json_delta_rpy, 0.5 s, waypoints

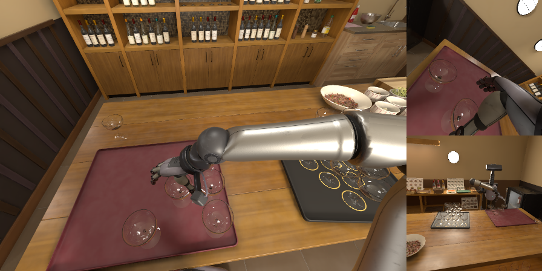R 308 113 1100, -11 2 -99, 18 98 0, 81, tips 13 -18 99, 18 97 100, 4 98 101, -11 98 97. Base. Camera 130 9 1500, 68 9 -72, 13 -99 0

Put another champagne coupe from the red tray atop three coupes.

{"arm": {"position": {"x": -95.5, "y": 77.8, "z": -37.5}, "rotation": {"roll": -0.9, "pitch": -6.5, "yaw": 22.1}, "thumb": {"thumb_x": -0.1, "thumb_y": -0.4, "thumb_z": 0.2}, "index": {"index_x": -0.1, "index_y": 0.5, "index_z": -0.4}, "middle": {"middle_x": 0.0, "middle_y": 0.7, "middle_z": -0.8}, "ring": {"ring_x": 0.1, "ring_y": 0.2, "ring_z": -0.1}}}
